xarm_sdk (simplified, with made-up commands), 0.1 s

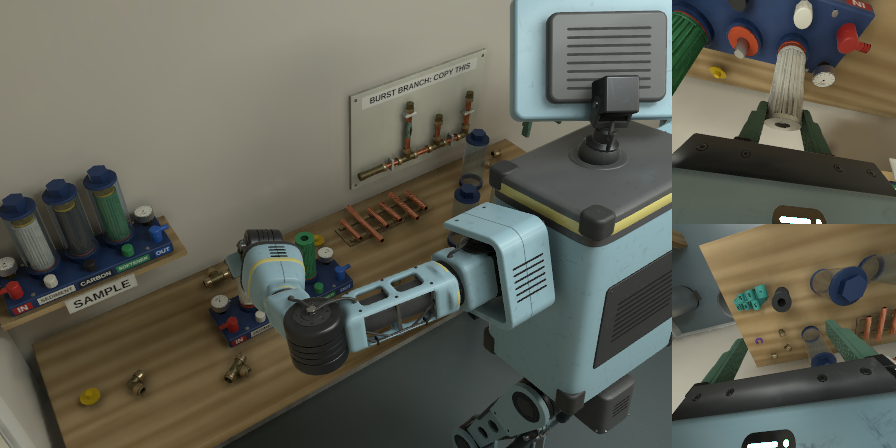R 401 -332 269, 0 1 -100, 0 100 1, 110. L 468 535 161, 59 1 -80, 0 100 1, 45. Base. Camera -504 877 1190, 64 -39 -67, -54 -84 -2
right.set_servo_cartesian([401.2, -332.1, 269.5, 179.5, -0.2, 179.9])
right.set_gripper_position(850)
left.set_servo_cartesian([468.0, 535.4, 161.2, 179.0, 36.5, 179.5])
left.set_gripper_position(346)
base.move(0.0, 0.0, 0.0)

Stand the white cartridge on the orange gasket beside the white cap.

right.set_servo_cartesian([402.2, -331.2, 269.6, 179.5, -0.2, 179.9])
left.set_servo_cartesian([467.3, 534.8, 141.3, 179.3, 35.9, 179.6])
left.set_gripper_position(274)
base.move(0.0, -0.1, 0.0)
